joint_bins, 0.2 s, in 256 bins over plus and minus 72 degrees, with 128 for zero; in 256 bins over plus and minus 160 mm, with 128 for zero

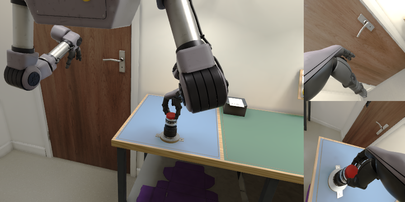R joints -42 24 132 42 -58 -46, 222 -252 125, 4 -1 -100, 60 80 1, 41, tips 15 16 124, 23 72 125, 5 72 126, -12 43 56, -28 40 51. L joints -13 8 128 -11 -68 2, 419 353 252, 17 30 -94, -98 -2 -18, 96, tips 15 12 123, 26 -105 124, 5 -106 125, -16 -106 122, -40 -102 103. Torso joints 699. Base. Camera -603 -353 544, 89 21 -40, 25 -97 5

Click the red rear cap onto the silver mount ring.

128 127 127 128 128 127 68 128 128 128 128 128 128 128 128 128 128 128 128 128 128 128 128 128 128 128 128 128 255 128 128 128 128 128 128 128 128 128 128 128 128 128 128 128 128 128 128 128
